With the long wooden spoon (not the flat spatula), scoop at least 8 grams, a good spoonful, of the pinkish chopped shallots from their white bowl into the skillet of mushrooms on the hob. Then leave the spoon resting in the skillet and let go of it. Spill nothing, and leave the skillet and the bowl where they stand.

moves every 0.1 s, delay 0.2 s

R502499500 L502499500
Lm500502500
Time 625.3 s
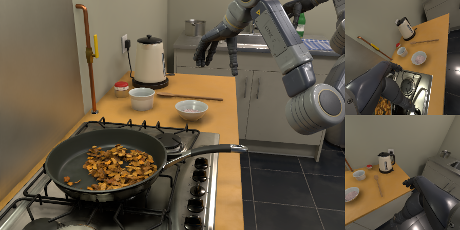C524 R609547581454585475447497585096t515488623i521606624m504606625r487607622l472604602e639543508 L532558475500600500558500419096t515512623i521394624m504394625r487393622l472396602e574562408

Li498500500m500519499r500511501l500502501
Li496500500m500544485r500542494l502524507
Li495500500m502554462r502563467l506554496
Lm502539457r503549448l507560468
Li498500500m502516470l505537455
Ll501510466
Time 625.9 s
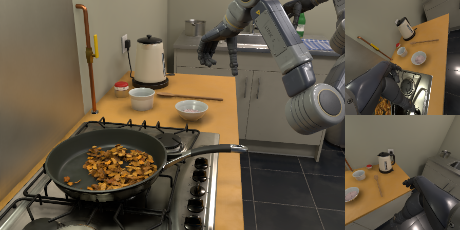C524 R609546581455585475447497585096t515488623i521606624m504606625r487607622l472604602e639542508 L532558475500600500558500419076t515512623i517395624m505448598r489451601l476439605e574562408

Lm500501494
Lt500499500i500501500m500500496r500499495l500499494
L501499502t500491501i500509501
L501499506500501501500t500486501i500512501
L500500514501503501500t500486499i500515495r500500499
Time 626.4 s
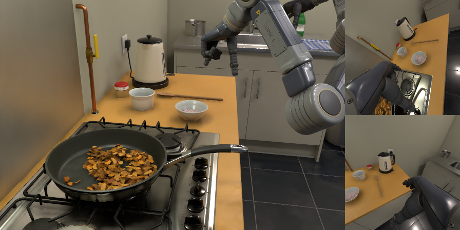C524 R609546581455585475447497585096t515488623i521606624m504606625r487607622l472604602e639542508 L532558475500600500558500419070t515511623i515396624m506456575r490460568l478462561e574562408

L500502522501505501500t500488493i500514489
L499505531501506502500t500487485i500513483
L497507539501508503500t501490485i501511488
L497510546502509503500t501489489i501510494e485502523
L496513550503510503500t500494497i500499500e486504525
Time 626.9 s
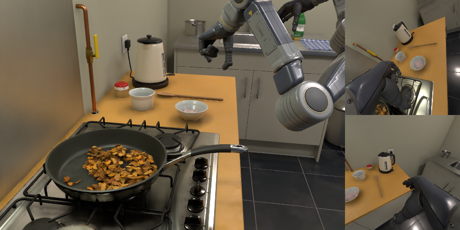C524 R609546581455585475447497585096t515488623i521606624m504606625r487607622l472604602e639542508 L531560487498600501551502414034t516487614i516421610m506456575r490460566l479461560e570563413

L496514550503510503500t500493497i501504498m500500498r500500499l500499499
L496515550503510503500t500497499i500504500m500500499r499500500l500499500
L497516550503510502500
L497517550503511502500t500499501i500502501m500500501r500500501
L496517549503511503500t501498500i500501500e492504530
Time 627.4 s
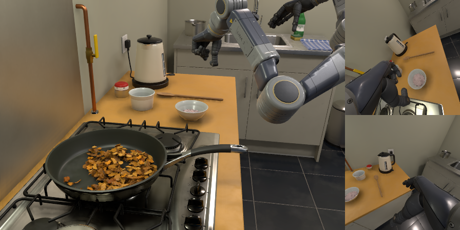C524 R609546581455585475447497585096t515488623i521606624m504606625r487607622l472604602e639542508 L528568515494600506534508406020t516477606i517429607m506456573r490460566l478461559e563565428

L496518549503510503500t501496499i501506498m500500499r500500499l501500499e493502530
L496518549504510503500t501489496i502512495m500500497r500500497l501500497e494503533
L496519549504510502500t500498499i500502499m500501500r500500499l500501500
L496519549504510502500t500503501i499495502m500500502r500500501
L496519549504510502500
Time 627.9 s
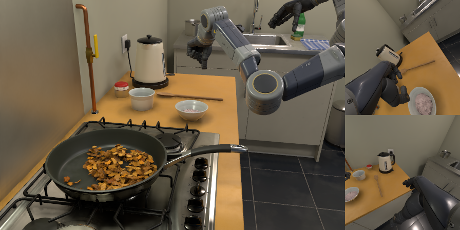C524 R609547581455585475447497585096t515488623i521606624m504606625r487607622l472604602e639543508 L525578542493599513514514402008t517470604i518438605m506456572r490460564l479460558e558567446

L496519548504510502500
L496520548504510502500t500501501
L496520546503510502500
L496519543503510502500
L496516537504508502500
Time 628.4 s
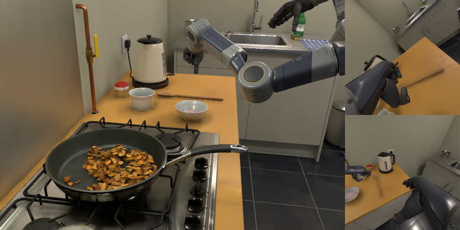C524 R609546581455585475447497585096t515488623i521606624m504606625r487607622l472604602e639543508 L523590570494598520494520402016t517475606i517431608m506456574r490460566l478461559e559568468

L497513530504506501500
L499509520502505501500
L500505512501503501500
L501502506
L502500501501500500500
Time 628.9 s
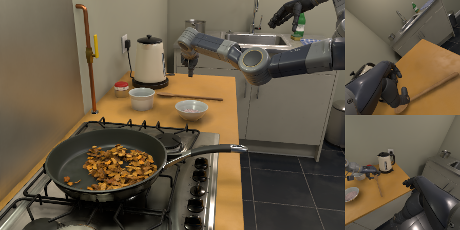C524 R609546581455585475447497585096t515488623i521606624m504606625r487607622l472604602e639543508 L521598587495597525481523405016t517475607i517431608m506456574r490460566l478461559e564562489

hold
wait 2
R502500500
hold
L504498499
hold
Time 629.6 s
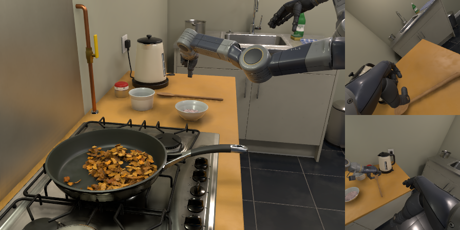C524 R609546581455585475447497585096t515488623i521606624m504606625r487607622l472604602e639543508 L521599588495597526481524405016t517475607i517431608m506456574r490460566l478461559e565561492

L503498498
hold
hold
hold
R502501500 L502498500
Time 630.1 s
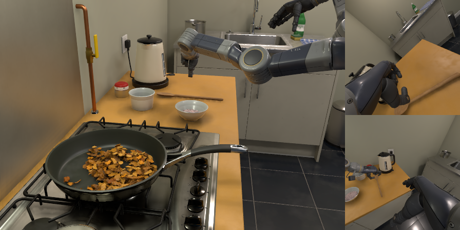C524 R609547581455585475447497585096t515488623i521606624m504606625r487607622l472604602e639543508 L521598587495597526481524405016t517475607i517431608m506456574r490460566l478461559e564561491

R502504499e500505501 Le499498501
R502508499e500509501 Le498502500
R501512500e500513501 Le499506501
R501514500e500515502 L502497499e499507502
R502517500e500518502 Le499508502
R502518500e500519501 Le499508503
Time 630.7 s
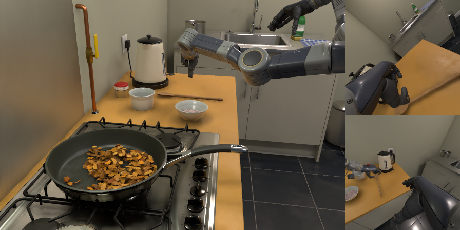C524 R609550581455585475447497585096t515488623i521606624m504606625r487607622l472604602e639546507 L521598587495597526481524405016t517475607i517431608m506456574r490460566l478461559e564563490

R502518500e500519501 Le499508503
R502518499e500519501 Le499508503
R502517499e500518501 Le500507504
R501514499e500516502 L502499499e501506504
R502511500e500513502 Le501504504
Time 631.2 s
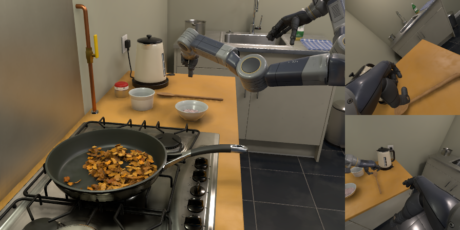C524 R609561581455585475447497585096t515488623i521606624m504606625r487607622l472604602e639556507 L521598587495597526481524405016t517475607i517431608m506456574r490460566l478461559e562568490

R502508500e500509501 Le501503503
R502505500
hold
hold
hold
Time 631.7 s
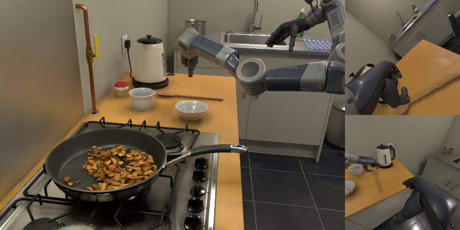C524 R609566581455585475447497585096t515488623i521606624m504606625r487607622l472604602e639562507 L521598587495597526481524405016t517475607i517431608m506456574r490460566l478461559e562571491

L502504500
L502508500
L502514499
L501520499
L501527499
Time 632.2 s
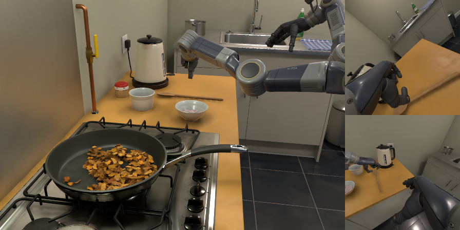C524 R609566581455585475447497585096t515488623i521606624m504606625r487607622l472604602e639562507 L521601588495597526481524405016t517475607i517431608m506456574r490460566l478461559e562572491

L501531499
L501528499
L501523500
L502516499
L502509499
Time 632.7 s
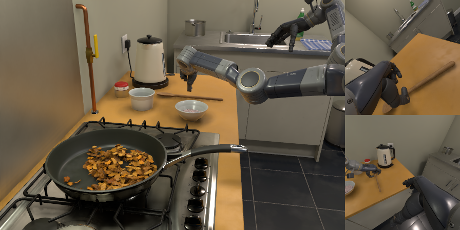C524 R609566581455585475447497585096t515488623i521606624m504606625r487607622l472604602e639562507 L520616587495597526481524405016t517475607i517431608m506456574r490460566l478461559e564578491

hold
hold
L502499499
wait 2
L502501499
L502502499
L502503499
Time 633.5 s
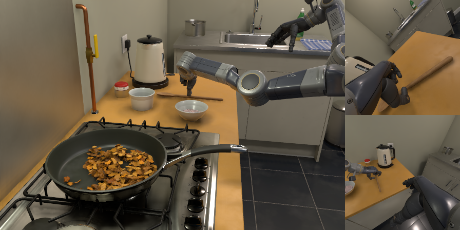C524 R609566581455585475447497585096t515488623i521606624m504606625r487607622l472604602e639562507 L520620587495597526481524405016t517475607i517431608m506456574r490460566l478461559e565580492

L502503499
L503504499
L503504500
L502504499
L502503499
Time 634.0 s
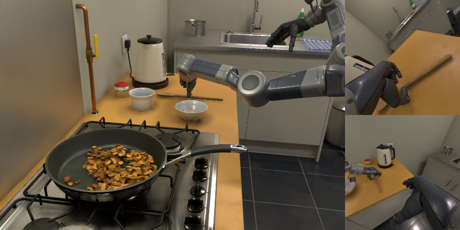C524 R609566581455585475447497585096t515488623i521606624m504606625r487607622l472604602e639562507 L520622587495597526481524405016t517475607i517431608m506456574r490460566l478461559e565581492

L501504499
L502504499
L502504499
L502504499
L502504499
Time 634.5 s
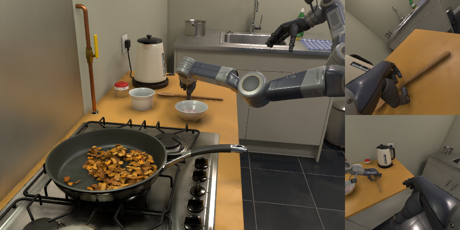C524 R609566581455585475447497585096t515488623i521606624m504606625r487607622l472604602e639562507 L520625587495597526481524405016t517475607i517431608m506456574r490460566l478461559e566582492

L502504499
L502506499
L502499499
hold
hold
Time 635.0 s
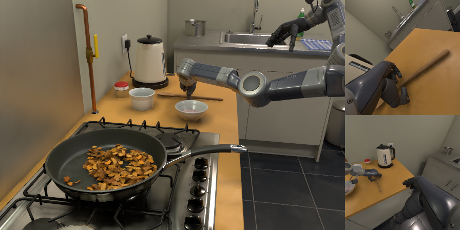C524 R610566581454585475447497585096t515488623i521606624m504606625r487607622l472604602e639562507 L520626587495596526481524405016t517475606i517431608m506456574r490460566l478461559e566582493

Lt500501500
hold
hold
L502503499
L502505499
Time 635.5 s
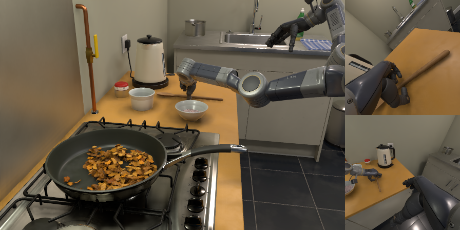C524 R609566581455585475447497585096t515488623i521606624m504606625r487607622l472604602e639562507 L520626587495597525481524405017t517475606i517431608m506456574r490460566l478461559e566582493

L502505499
hold
L501505499500500500500
hold
Lt501496500i501504500
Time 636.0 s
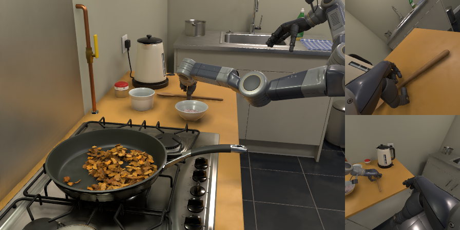C524 R610566581454585475447497585096t515488623i521606624m504606625r487607622l472604602e639562507 L520626587495597525481524405017t516475606i517431608m506456574r490460566l478461559e567582494

Lt501495500i501505500
Li501505500
Li500505500
Lt500497500i500505500
L503504500t500496500i500505500
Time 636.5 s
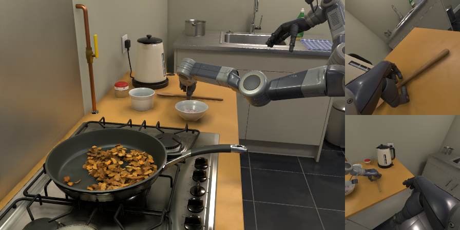C524 R610566581455585475447497585096t515488623i521606624m504606625r487607622l472604602e639562507 L520626587494597525481523405012t517473606i518436608m506456574r490460566l478461559e566582494

Lt500496500i500505500
Lt501496500i501505500
Lt501496500i501505500
Lt501496500i501505500
Lt501499500i500501499
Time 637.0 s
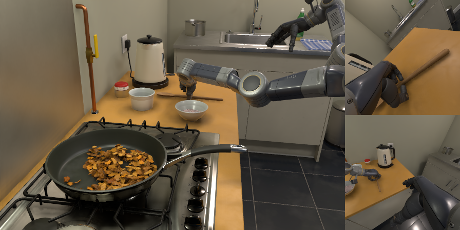C524 R609566581455585475447497585096t515488623i521606624m504606625r487607622l472604602e639562508 L520626587494597525481523405005t517469606i518443608m506456574r490460566l478461559e566582493

Lt501496498i501504497m500500499r500500499l501499499
L503503500t501491496i501509494m500500497r500500497l501499497
Lt502489495i502512493
Lm500500497r500500497l501500497
Lt502488494i503513492m500500497r500500497
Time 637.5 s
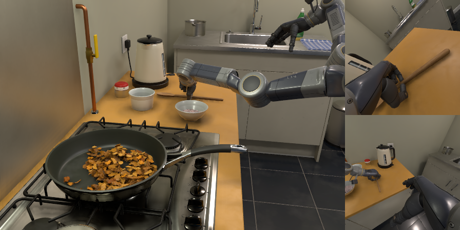C524 R609566581455585475447497585096t515488623i521606624m504606625r487607622l472604602e639562508 L520627587495597525481524405000t517466606i519445608m506456572r490460564l479460557e566582493

Lm500500497l500500498
Lm500500497r500500497l500500498
hold
L502502500t502486492i503515490m500500497r500499497l500499498
L502499500t503481489i505519487m500500497l500499498
L503495500t503481488i505520486m500500497r500499498
L503486500t503480488m500499498r500499498l500499499
L503476499t503480487i505520485m500499498l500499499
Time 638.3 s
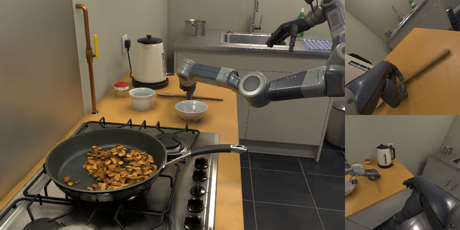C524 R609566581455585475447497585096t515488623i521606624m504606625r487607622l472604602e639562508 L520627587495597525481524405000t517466606i519445608m506456565r490459558l478460552e566582493

L506469497501497497500r499499499
L510466495500495492500r499498499
L513462492500493489500
L516458490501492487500
L517460486502491485500e491499480
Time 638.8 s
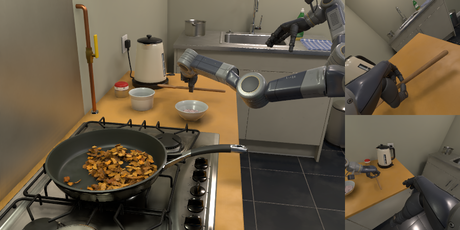C524 R609566581455585475447497585096t515488623i521606624m504606625r487607622l472604602e639562507 L522615586499597525486525404000t518465606i519446608m506455563r490458556l478458551e564581489

L517461484502490485500
L517464482502490485500
L517467481503490484500
L516470479504490484500
L514473478504490485500
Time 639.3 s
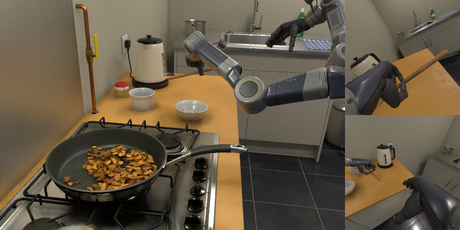C524 R609566581455585475447497585096t515488623i521606624m504606625r487607622l472604602e639562507 L531593579520593530510528405000t518465606i519446609m506455563r489457556l478458551e559582478

L513476477504491485500e499509477
L513479475505491485500
L512481473505490485500
L511484473506490485500
L510487472506491486500
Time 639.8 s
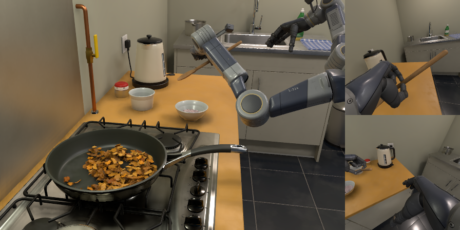C524 R609566581455585475447497585096t515488623i521606624m504606625r487607622l472604602e639562508 L539579567538582543536529411000t518465606i519446609m506455563r489457556l478458551e559588465

L509490471507491486500
L508494470507491487500
L507498472506492488500e516522478
L506501477506493490500e515519482
L504503482505495493500
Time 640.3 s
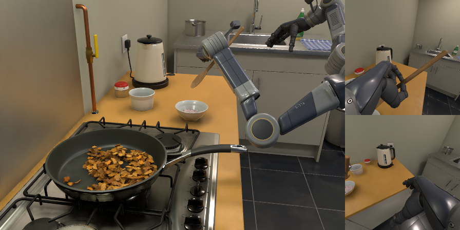C524 R609566581455585475447497585096t515488623i521606624m504606625r487607622l472604602e639562508 L543573552548564560559527424000t518465606i519446609m506455563r489457556l478458551e564600452

L503504488503497495500
L502502493501498497500
hold
L502500499500500500500
hold
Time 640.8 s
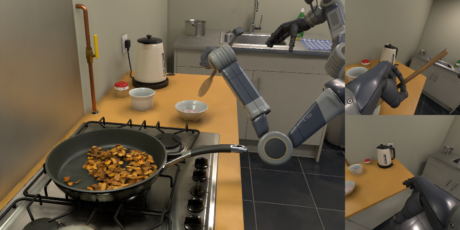C524 R609566581455585475447497585096t515488623i521606624m504606625r487607622l472604602e639562508 L545574544550553569569524432000t518465606i519446609m506455563r489457556l478458551e571608446

hold
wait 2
L501499500
L501499501
hold
hold
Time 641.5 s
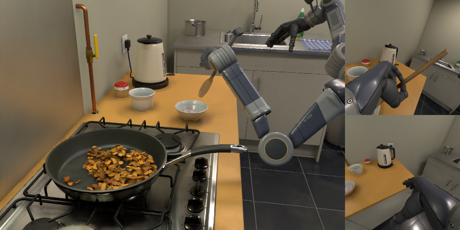C524 R609566581455585475447497585096t515488623i521606624m504606625r487607622l472604602e639562508 L545574544550553569569524432000t518465606i519446609m506455563r489457556l478458551e571608446

hold
L501503499501500499500
L501508499502501498500t501480487
L500514500503504496500
L499518500503506494500
L497521500504505494500
